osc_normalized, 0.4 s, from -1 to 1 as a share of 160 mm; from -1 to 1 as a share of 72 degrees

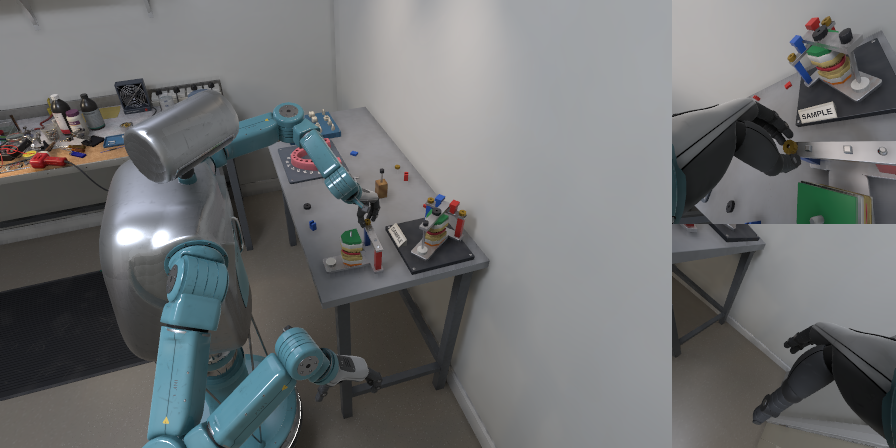R 318 -395 112, -9 0 -100, 100 0 -9, 96, tips 15 -12 123, 21 106 124, 4 106 125. L 544 115 117, 0 0 -100, -81 -58 0, 26, tips 15 -26 124, 24 -67 125, 6 -67 125. Base. Camera 200 -837 963, 19 74 -65, 96 -28 -4

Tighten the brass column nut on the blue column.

[0.000, 0.000, 0.000, 0.000, 0.000, 0.000, -1.00, 0.000, 0.000, 0.000, 0.000, 0.000, 0.000, 0.000, 0.000, 0.000, 0.009, 0.004, 0.000, 0.000, 0.000, -0.007, 0.72, 0.001, -0.026, -0.007, 0.000, 0.030, -0.006, 0.000, 0.012, -0.005, 0.000, 0.000, 0.000]
